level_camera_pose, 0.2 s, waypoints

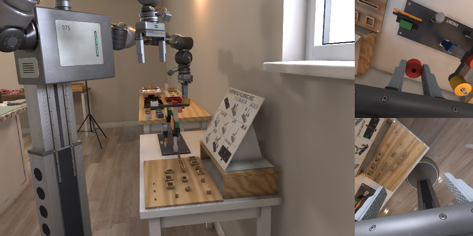R -87 2 1048, 0 100 0, -54 0 -84, 110. L 32 212 1640, -1 100 0, -26 0 97, 29. Base. Camera 512, -1 20 98, 100 4 0
R478501512500600500446500416110 L508553660499600500474500597029 B500500500

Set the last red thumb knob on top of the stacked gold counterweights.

L511551694500600500445500584000
